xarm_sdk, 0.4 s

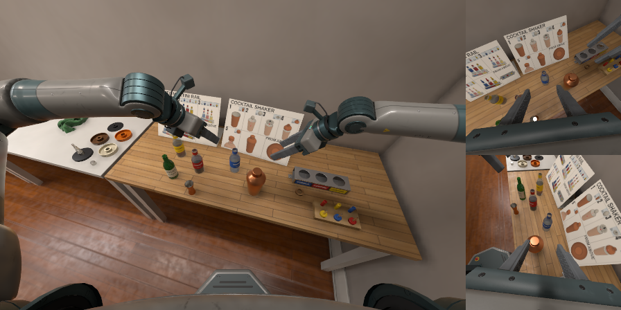R 549 -174 1119, 33 47 -82, 82 -58 0, 71. L 557 90 1186, 47 -33 -82, -58 -81 0, 69. Base. Head 0 49. Camera 134 -1 1568, 66 0 -75, 0 -100 0
right.set_servo_cartesian([549.2, -174.0, 1118.9, -179.8, -34.9, 54.7])
right.set_gripper_position(469)
left.set_servo_cartesian([556.7, 89.5, 1185.8, -179.9, -35.0, -35.8])
left.set_gripper_position(458)
base.move(0.0, 0.0, 0.0)
head.move(0.0, 48.8)

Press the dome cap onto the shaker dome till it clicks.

finish()
